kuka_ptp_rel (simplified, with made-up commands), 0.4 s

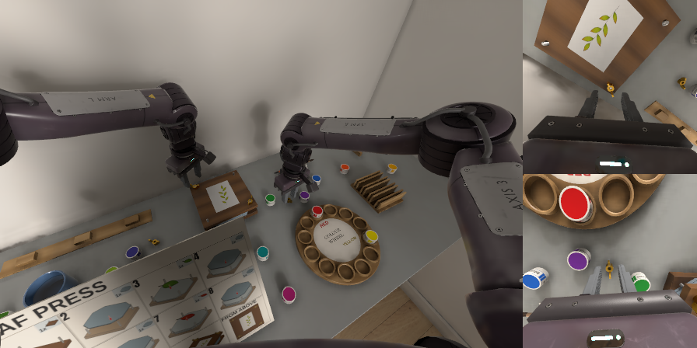R joints 97 22 -116 78 -68 11 115, 546 -127 27, -1 0 -100, -53 85 0, 30. L joints 110 24 -125 79 -70 17 19, 583 198 106, 6 9 -99, -83 56 1, 42. Torso joints 691. Base. Camera 137 -5 601, 67 -4 -74, -6 -100 0

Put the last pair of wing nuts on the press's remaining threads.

R: PTP_REL {A1 -1.06, A2 -0.27, A3 -0.49, A4 -0.61, A5 1.00, A6 -0.54, A7 -0.15}
